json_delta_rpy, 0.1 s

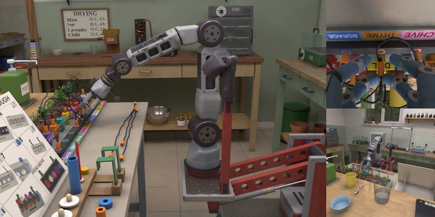R 809 59 883, 66 0 -75, -1 100 -1, 29, tips 18 -23 147, 18 23 146, -18 9 144, -18 -8 144. Base. Camera 437 1382 1295, 3 -95 -30, -100 -2 -2

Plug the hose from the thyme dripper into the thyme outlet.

{"arm": {"position": {"x": -0.1, "y": -0.1, "z": -3.8}}}
